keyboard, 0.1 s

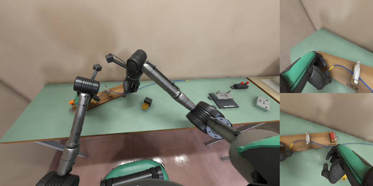R -68 384 309, -29 85 -44, 7 48 88, 5, tips 17 32 107, 18 61 108, 6 44 74, -10 40 66, -21 39 59. L -237 418 302, 15 96 24, 98 -10 -19, 5, tips 18 -33 106, 18 -62 108, 6 -44 74, -10 -40 65, -22 -39 59. Base. Head -11 40. Camera 460, 2 76 65, 100 -3 0

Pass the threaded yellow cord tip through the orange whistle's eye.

R> s2 k1 e1 L> r2 w2 e7 j1 x1 index 0 1 0
